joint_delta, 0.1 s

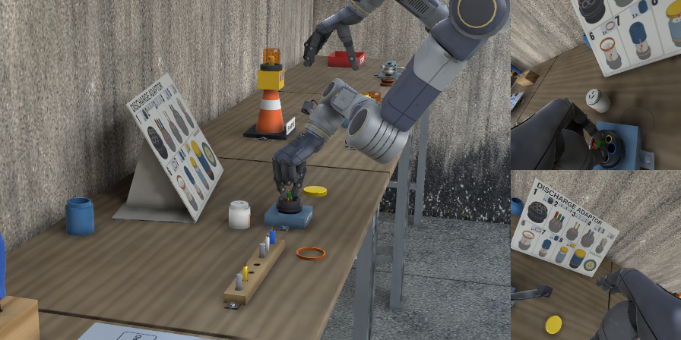R joints 43 66 -66 112 43 -98 49, 495 -164 1190, 0 0 -100, 100 0 0, 96, tips 15 -12 123, 21 106 124, 4 106 125, -13 107 122, -28 104 102. L joints -4 38 -58 66 -4 -98 103, 508 39 929, 0 1 -100, -64 -76 0, 2, tips 15 -34 124, 16 -58 126, 7 -44 65, -10 -42 59, -22 -41 54. Torso joints 751. Base. Camera -190 1706 1494, 41 -87 -27, -90 -43 1

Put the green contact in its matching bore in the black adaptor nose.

L500500500500500500500505t500504500i500496500m500500499r500500499l501500500 B500500500
